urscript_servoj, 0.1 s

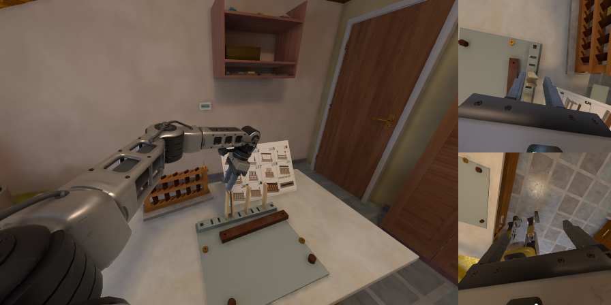R joints 123 58 -87 120 -59 107 -113, 320 -220 411, 0 0 -100, 0 -100 0, 110. L joints 95 41 -105 61 -88 103 163, 498 377 215, -32 23 -92, 58 82 0, 37. Torso joints 478. Base. Head 39 25. Camera 112 58 584, 70 57 -42, 63 -78 0
servoj([2.1393, 1.0118, -1.5234, 2.0873, -1.0289, 1.8637, -1.9764]) # right
rq_move(0) # right
servoj([1.6576, 0.7161, -1.8345, 1.0623, -1.5274, 1.8049, 2.8490]) # left
rq_move(170) # left
set_torso([0.478])
set_base([0.000, 0.000, 0.0000])
set_head([0.6807, 0.4349])

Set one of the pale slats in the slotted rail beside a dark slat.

servoj([2.1390, 1.0111, -1.5237, 2.0864, -1.0292, 1.8637, -1.9767]) # right
servoj([1.6440, 0.7085, -1.8342, 1.0463, -1.5248, 1.7958, 2.8598]) # left
set_base([0.000, 0.000, -0.0002])
